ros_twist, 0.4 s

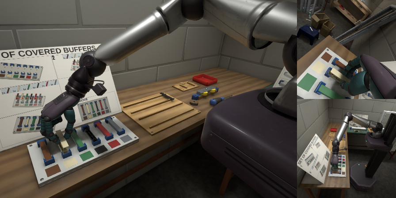R 455 381 43, -1 4 -100, -13 99 4, 10, tips 15 34 124, 24 59 125, 6 59 125, -10 42 56, -22 41 51. Base. Camera -33 405 398, 74 -50 -45, -53 -85 6

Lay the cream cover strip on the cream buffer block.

twist: {linear: {x: 0.000, y: 0.001, z: -0.001}, angular: {x: 0.00, y: 0.00, z: 0.00}}
gripper: {position: 0.000}
thumb: {thumb_x: 0.000, thumb_y: 0.000, thumb_z: 0.000}
index: {index_x: 0.000, index_y: 0.000, index_z: 0.000}
middle: {middle_x: 0.000, middle_y: 0.000, middle_z: 0.000}
ring: {ring_x: 0.000, ring_y: 0.000, ring_z: 0.000}
little: {little_x: 0.000, little_y: 0.000, little_z: 0.000}
cmd_vel: {linear: {x: 0.000, y: 0.000}, angular: {z: 0.000}}
